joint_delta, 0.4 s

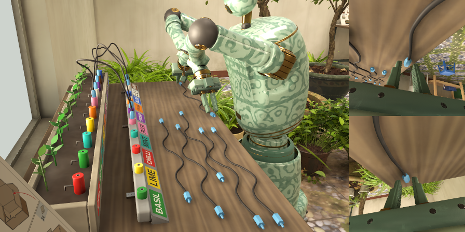R joints 135 29 -121 136 145 -126 54, 384 -248 27, -1 -64 -77, 100 -1 -1, 23. L joints 133 14 -116 130 156 -119 66, 350 175 26, -13 63 -77, -98 -19 1, 23. Torso joints 137. Base. Camera 689 1225 437, -17 -91 -37, -98 18 1

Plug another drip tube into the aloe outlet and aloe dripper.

R476501492498472503505500 L480499490500474507504500 T502 B500500500
